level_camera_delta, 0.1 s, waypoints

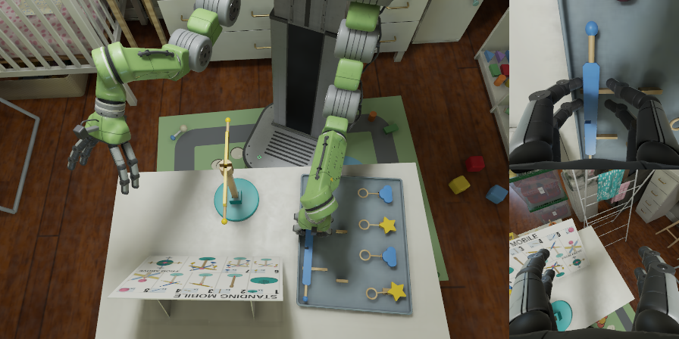R -398 782 341, -29 71 -64, -91 0 42, 126, tips 18 -74 147, 18 74 147, -18 74 147, -18 -74 147. L 101 1173 310, 0 100 0, 99 0 -12, 34, tips 19 25 146, 18 -25 146, -18 -25 146, -18 25 146. Base. Camera 1201, -6 91 40, 100 7 0

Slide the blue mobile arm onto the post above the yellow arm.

R500500500500499500500t500500500i500500500m500500500r500500500 L507507500500506500499t500499500i500500500m500500500r500499500 B500500500
